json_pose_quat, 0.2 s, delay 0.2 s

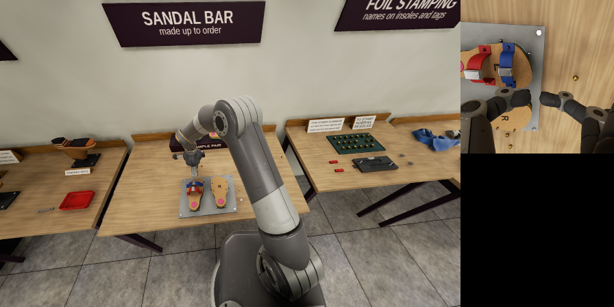R 545 350 937, -1 1 -100, 100 9 0, 11, tips 0 -21 156, 30 122 159, 0 13 156, -30 121 160. Base. Camera 17 155 1701, 65 -1 -76, -1 -100 0
{"arm": {"position": [0.545, 0.350, 0.937], "rotation": [0.006, -0.674, -0.738, -0.003], "gripper": 0.011, "thumb": [0.000, -0.021, 0.156], "index": [0.030, 0.122, 0.159], "middle": [0.000, 0.013, 0.156], "ring": [-0.030, 0.121, 0.160]}, "base": [0.000, 0.000, 0.000]}

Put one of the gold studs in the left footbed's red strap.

{"arm": {"position": [0.633, 0.344, 0.913], "rotation": [0.000, -0.675, -0.738, -0.001], "gripper": 0.023, "thumb": [0.000, -0.025, 0.158], "index": [0.030, 0.124, 0.157], "middle": [0.000, 0.022, 0.160], "ring": [-0.030, 0.125, 0.157]}}
